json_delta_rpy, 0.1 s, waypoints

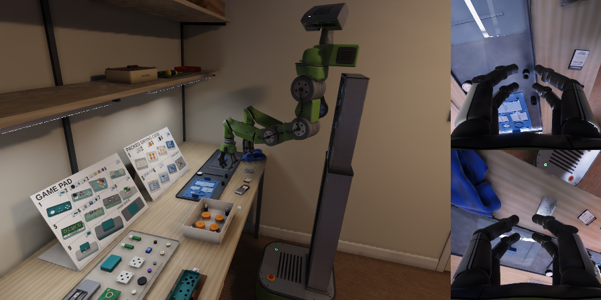R 403 -192 114, 0 0 -100, -40 91 0, 21, tips 18 -18 147, 18 18 147, -18 18 147, -18 -18 147. L 481 -11 73, 0 1 -100, -99 16 1, 25, tips 18 21 146, 18 -20 147, -18 -20 147, -18 20 147. Base. Camera 82 1399 730, 27 -90 -35, -95 -30 3

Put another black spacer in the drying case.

{"right": {"position": {"x": -0.2, "y": 1.0, "z": 0.4}, "rotation": {"roll": -0.2, "pitch": 0.0, "yaw": -0.5}, "grip": 0.17, "thumb": {"thumb_x": 0.0, "thumb_y": -0.1, "thumb_z": 0.0}, "index": {"index_x": 0.0, "index_y": 0.3, "index_z": 0.1}, "middle": {"middle_x": 0.0, "middle_y": 0.3, "middle_z": 0.1}, "ring": {"ring_x": 0.0, "ring_y": 0.4, "ring_z": -0.4}}, "left": {"position": {"x": 0.7, "y": -2.8, "z": -8.7}, "rotation": {"roll": -0.4, "pitch": -0.2, "yaw": 0.4}, "index": {"index_x": 0.0, "index_y": 0.7, "index_z": 0.0}, "middle": {"middle_x": 0.0, "middle_y": 0.5, "middle_z": -0.4}, "ring": {"ring_x": 0.0, "ring_y": 0.1, "ring_z": -0.1}}, "base": {"forward": 0.1, "left": 0.4, "turn_left": 0.0}}
